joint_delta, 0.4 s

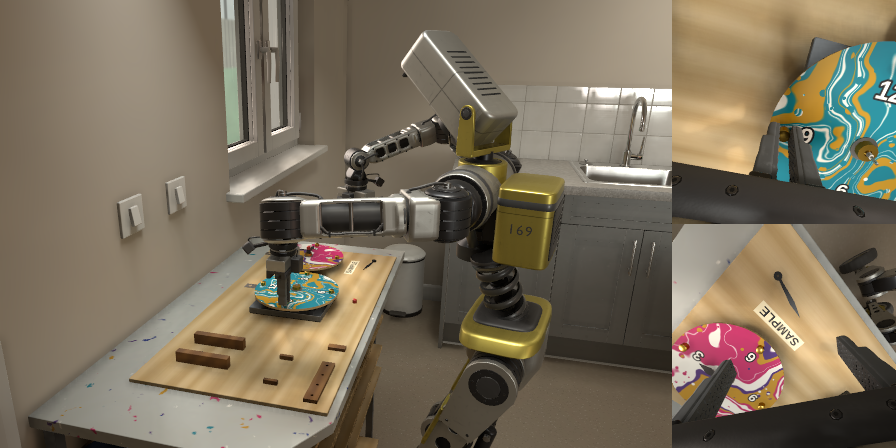R joints 112 47 -123 99 -77 72 -27, 458 -243 140, 0 0 -100, -96 28 0, 110. L joints 89 36 -106 96 88 -74 -106, 458 151 67, 0 0 -100, 23 -97 0, 12. Torso joints 430. Base. Camera -228 1180 651, 45 -84 -30, -88 -47 1

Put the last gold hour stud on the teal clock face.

L497501500502498502501488 B500500500
